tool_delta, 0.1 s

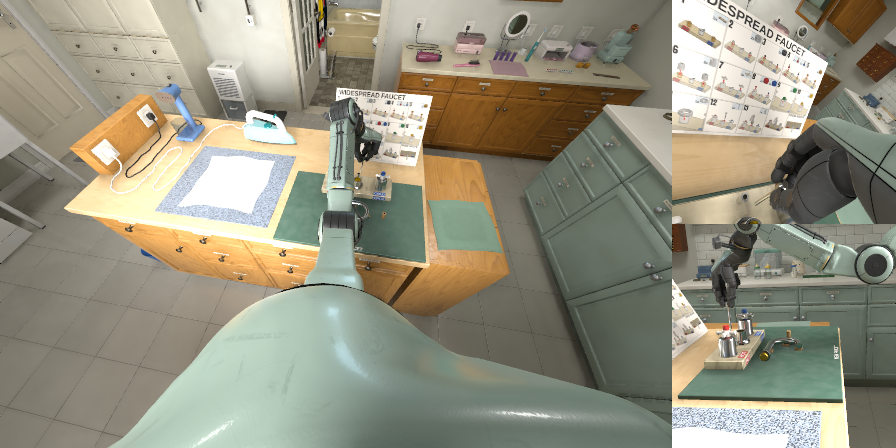R 106 591 712, 0 100 -2, 78 1 63, 6, tips 20 45 148, 31 70 149, 8 70 149, -13 52 68. Camera 762, 0 83 56, 100 0 0

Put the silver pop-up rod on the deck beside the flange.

R516505508499501500494t500508497i499496499m501496498r500500500
